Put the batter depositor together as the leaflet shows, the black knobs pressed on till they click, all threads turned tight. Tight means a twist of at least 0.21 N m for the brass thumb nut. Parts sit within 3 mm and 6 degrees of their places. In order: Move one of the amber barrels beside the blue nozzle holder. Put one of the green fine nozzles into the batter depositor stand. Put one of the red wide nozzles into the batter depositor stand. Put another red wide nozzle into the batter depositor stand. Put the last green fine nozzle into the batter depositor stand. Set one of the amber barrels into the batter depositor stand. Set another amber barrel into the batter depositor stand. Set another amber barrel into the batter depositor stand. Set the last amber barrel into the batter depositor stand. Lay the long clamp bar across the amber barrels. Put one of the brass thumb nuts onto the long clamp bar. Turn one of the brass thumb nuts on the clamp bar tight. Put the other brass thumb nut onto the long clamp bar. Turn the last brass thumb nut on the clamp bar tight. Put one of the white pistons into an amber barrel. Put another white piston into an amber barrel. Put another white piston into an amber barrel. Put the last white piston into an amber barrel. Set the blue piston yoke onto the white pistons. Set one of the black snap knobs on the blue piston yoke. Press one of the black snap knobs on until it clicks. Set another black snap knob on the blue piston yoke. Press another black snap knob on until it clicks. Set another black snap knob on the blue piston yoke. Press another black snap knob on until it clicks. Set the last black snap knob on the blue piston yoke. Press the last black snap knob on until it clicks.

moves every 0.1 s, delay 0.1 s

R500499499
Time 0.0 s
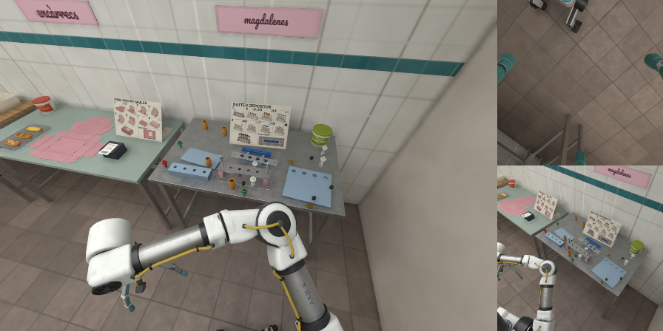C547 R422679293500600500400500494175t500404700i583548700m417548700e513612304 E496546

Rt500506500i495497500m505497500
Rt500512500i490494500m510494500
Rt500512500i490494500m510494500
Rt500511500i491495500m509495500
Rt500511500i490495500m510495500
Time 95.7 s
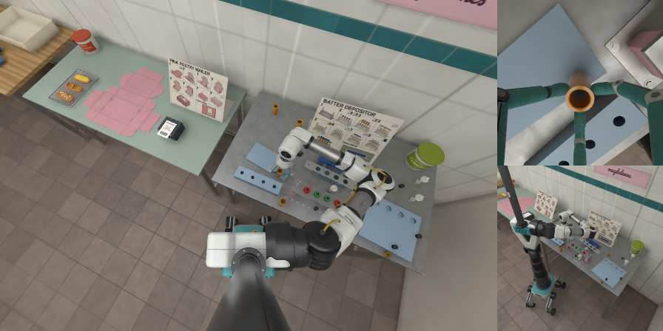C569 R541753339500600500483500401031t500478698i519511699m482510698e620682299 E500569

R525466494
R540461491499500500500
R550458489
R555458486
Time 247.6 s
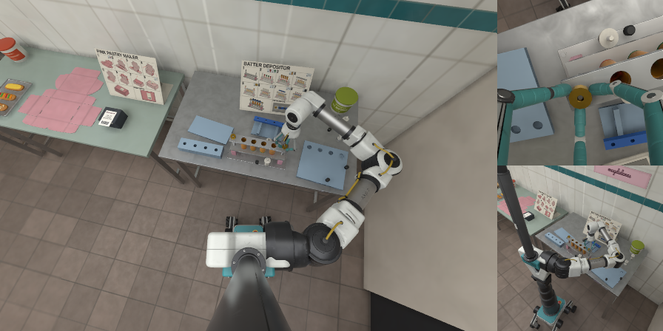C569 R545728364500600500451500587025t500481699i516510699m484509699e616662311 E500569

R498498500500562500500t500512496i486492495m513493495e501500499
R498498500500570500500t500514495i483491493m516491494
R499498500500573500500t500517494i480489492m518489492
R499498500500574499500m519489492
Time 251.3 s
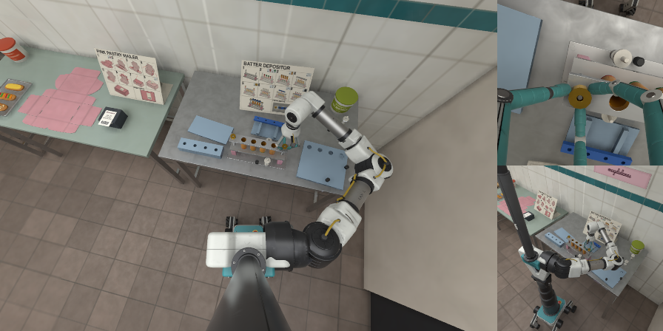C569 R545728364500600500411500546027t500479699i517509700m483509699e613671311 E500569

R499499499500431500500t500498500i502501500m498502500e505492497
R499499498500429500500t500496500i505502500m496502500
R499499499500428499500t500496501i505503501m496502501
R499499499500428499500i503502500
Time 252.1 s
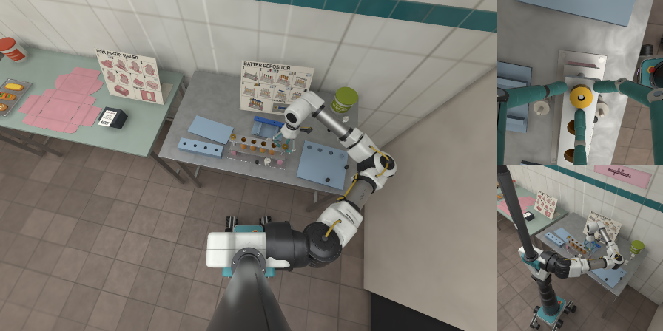C569 R545728364500600501450501413039t500474700i523513699m478513699e615668311 E500569

R499498499500428499500
R499499499500428499500
R499499499500428499500
R499499498500428500500
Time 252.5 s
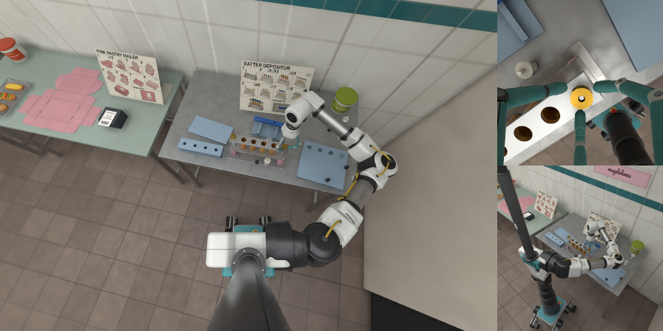C569 R545728364500600500528500404039t500474700i523513699m477513699e615666311 E500569

R499499498500428500500
R499499498500428500500e503494498
R499499499500428499500
R499498500500428499500
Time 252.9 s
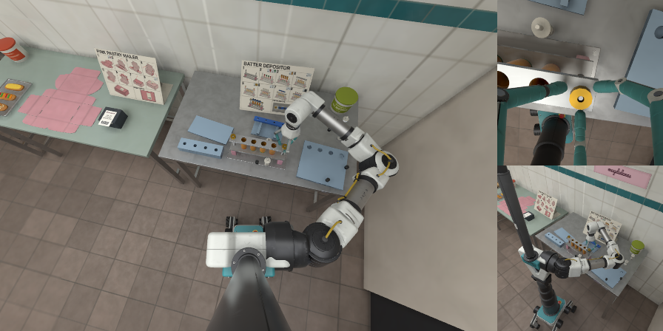C569 R545728364500600500589500454039t500474700i523513699m477513699e615665311 E500569

R499499499500428500500
R499499499500428500500
R499499499500428500500
R499498499500428500500
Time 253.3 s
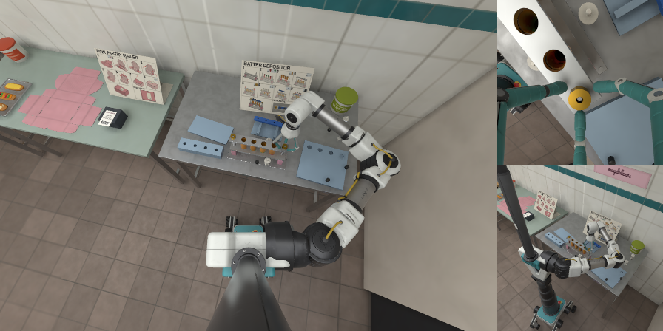C569 R545728364500600501595500533039t500474700i523513699m477513699e615664311 E500569

R498498499500428499500t500503500i498499500m502499500
R499498499500428499500t500505500i493496500m507496500
R499499499500431499500t500505500i491495500m504497500
R499499499500451500500t500505500i496498500m504497500
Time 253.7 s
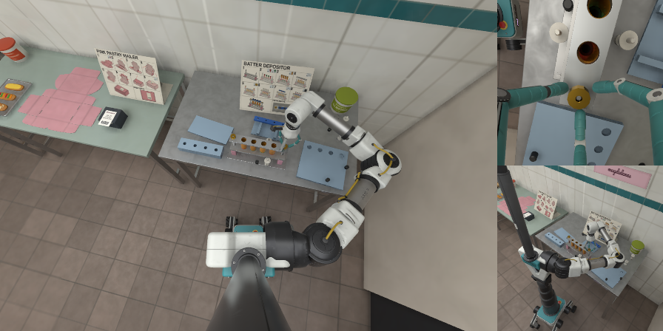C569 R545728364500600501542499591033t500477700i520511699m480512699e615663311 E500569

Rt500501500i497499500m504498500
R499499499500491500500t500511496i487492495m514492495
Rt500522491i474483488m527485488
Rt500524490i472482486m529484486
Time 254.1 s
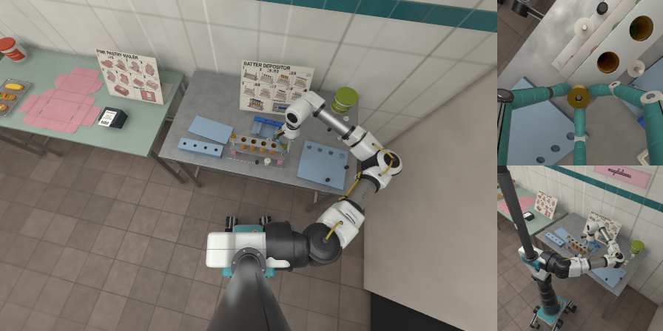C569 R545728364500600501501499600024t500480699i515510699m484509699e616663311 E500569

Rt500523492i473481487
Ri474481487m527484488
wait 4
R499497498
Ri475480487
hold
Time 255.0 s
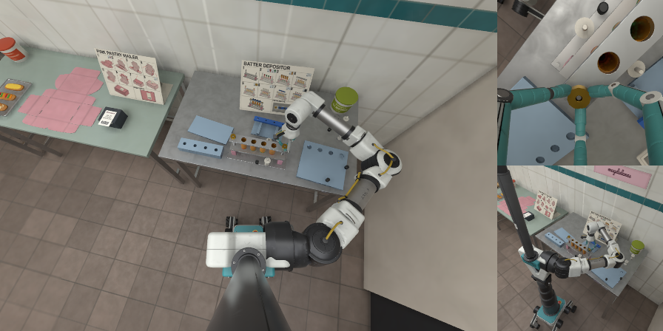C569 R545728364500600501501499600022t500481698i513509698m486509699e616663311 E500569

hold
R499498499500523500500e500497500
R499498499500546500500
R499498499500564500500i474480487m525482488
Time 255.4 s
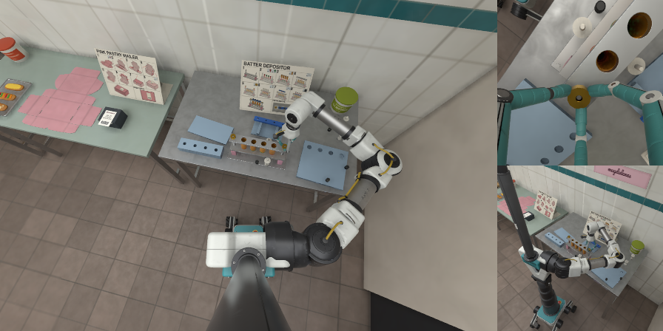C569 R545728364500600501512499599022t500481698i515508699m487510699e616663311 E500569

R498498498500571500500
R498498498500573500500
R498498499500572501500
R498498499501562501500t500526490i469479484m528478485
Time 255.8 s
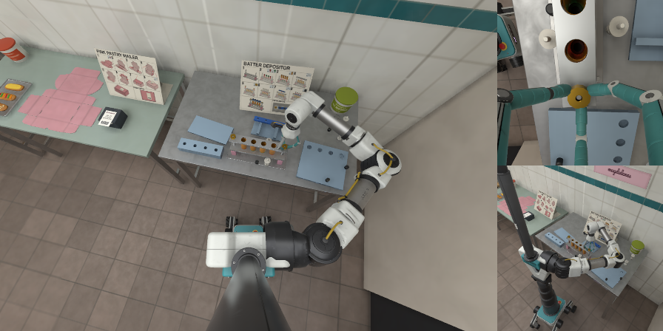C569 R545728364501600500579499562022t500481698i515508699m487510699e615663311 E500569

R498498499501551500500t500529489i465477481m532476482
R497497499500543500500t500532487i462475478m535474479
R497497499500539500500
R497497500500538500500
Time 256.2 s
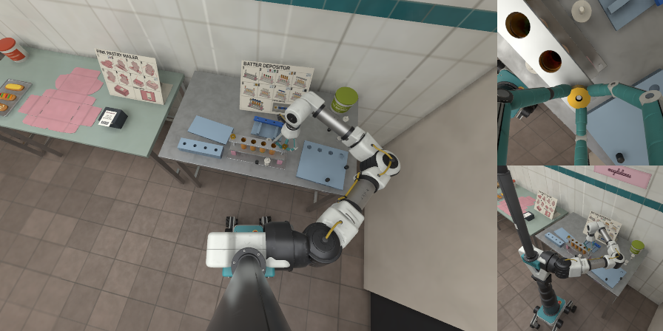C569 R545728364500600500600500508021t500482698i514508698m487510698e615664311 E500569

R497497500501537500500m535473479
R497497500501537500500
R497497500501537501500e503499497
R498497500501538501500
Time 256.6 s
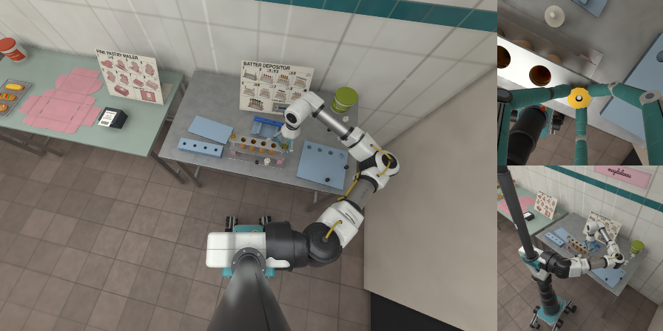C569 R545728364501600500594499467021t500482698i514508698m487510698e614665311 E500569

R498497500501538501500
R498497500500538500500m534472479
R498497501500537500500
R498497501500537500500
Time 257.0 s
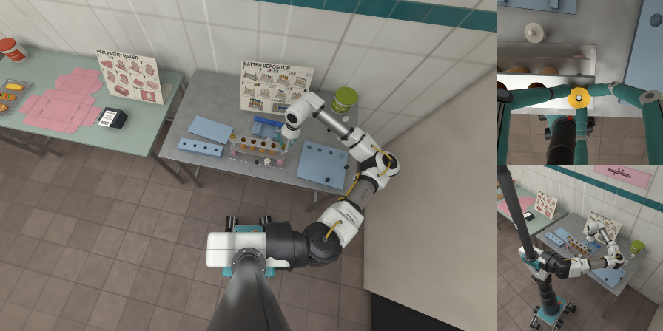C569 R545728364500600500572500431021t500482698i514508698m487510698e615665311 E500569

R498497501501538500500
R498497501501538500500i461475478m533471480
R498497501501538500500
R498497501501538500500
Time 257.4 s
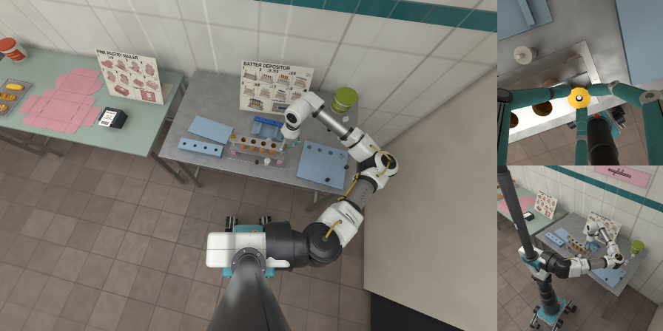C569 R545728364500600500538500407021t500482698i515508698m487510698e614666311 E500569

R498497501501536500500
R499497501501530500500
R499497501501522500500t501532487m531470480
R499497501501517500500
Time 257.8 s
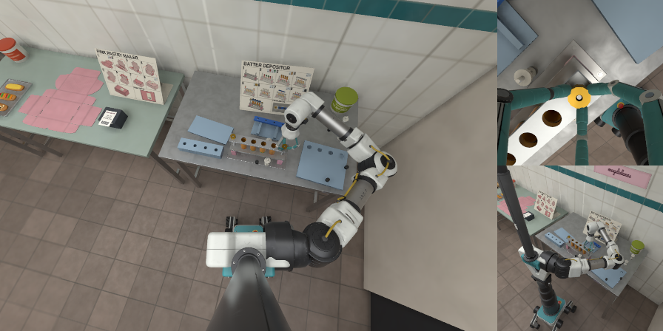C569 R545728364500600500501500400021t500482698i515507698m488510698e614667311 E500569

R499497501501514500500t501531488i460477478m530469480
R499497501501513500500
R499497501500513500500
R500497501500513500500t501532487i459477477m530468480
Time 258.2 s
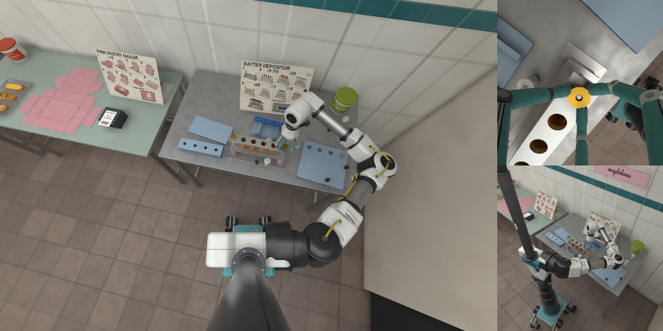C569 R545728364500600500485500401021t500481698i515507698m488510698e614667311 E500569

R500497501500513500500
R500497501501513500500
R500497501501513500500t501531488i459478478m529468480
R500497501501513500500
